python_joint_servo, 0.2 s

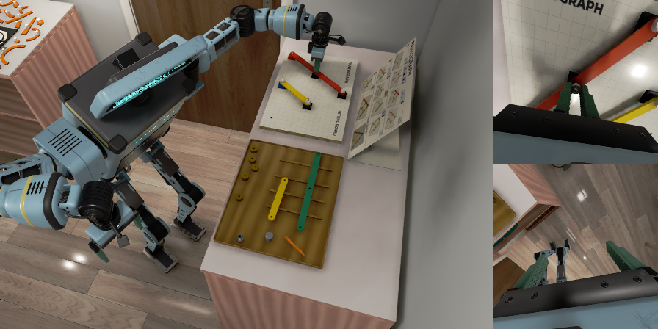R joints 19 125 30 118 126 -86 40, 394 -338 236, 0 0 -100, 0 -100 0, 110. L joints 114 96 -80 74 -90 92 1, 344 730 67, 0 0 -100, 39 -92 0, 17. Torso joints 345. Base. Camera 994 -493 1239, -39 45 -80, 78 62 -4
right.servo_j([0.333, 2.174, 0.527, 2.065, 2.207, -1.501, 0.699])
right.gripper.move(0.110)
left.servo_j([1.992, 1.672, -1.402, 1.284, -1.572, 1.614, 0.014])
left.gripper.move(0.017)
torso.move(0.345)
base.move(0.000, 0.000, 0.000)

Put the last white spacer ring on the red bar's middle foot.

left.servo_j([1.978, 1.674, -1.416, 1.286, -1.561, 1.587, 0.014])
left.gripper.move(0.012)
